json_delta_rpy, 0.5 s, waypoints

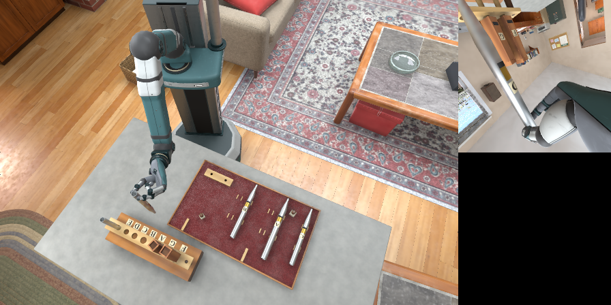R 731 12 337, 70 -53 47, 58 81 5, 6, tips 14 32 124, 15 61 125, 7 45 63. Base. Camera 975 362 1154, -44 -8 -89, -8 100 -5

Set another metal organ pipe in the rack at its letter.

{"arm": {"position": {"x": 45.0, "y": -85.4, "z": 2.0}, "rotation": {"roll": -0.2, "pitch": -0.7, "yaw": -7.0}, "grip": 0.00, "thumb": {"thumb_x": 0.9, "thumb_y": 9.8, "thumb_z": -3.1}, "index": {"index_x": 2.1, "index_y": -10.3, "index_z": -3.4}, "middle": {"middle_x": -0.1, "middle_y": 0.6, "middle_z": 0.5}}, "base": {"forward": 0.1, "left": 0.0, "turn_left": 0.0}}
